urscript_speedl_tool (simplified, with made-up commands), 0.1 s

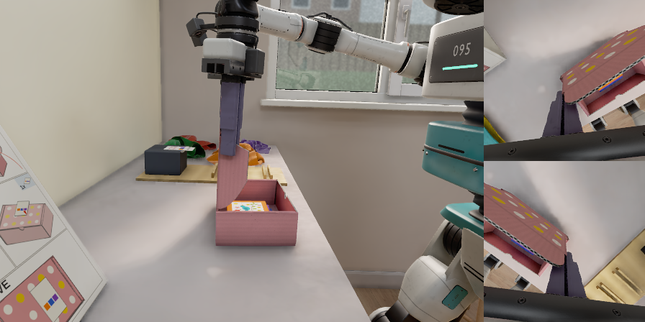R -31 99 760, -3 100 0, -54 -2 84, 2. L -17 98 549, -4 100 0, 41 1 91, 2. Camera 277, 1 21 98, 100 -3 0

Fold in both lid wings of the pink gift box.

right: speedl(in_tool([-0.017, -0.019, 0.002, -0.06, 0.13, 0.71]), a=5)
right: rq_move(255)
left: speedl(in_tool([-0.016, 0.020, 0.001, 0.03, 0.15, -0.72]), a=5)
left: rq_move(255)
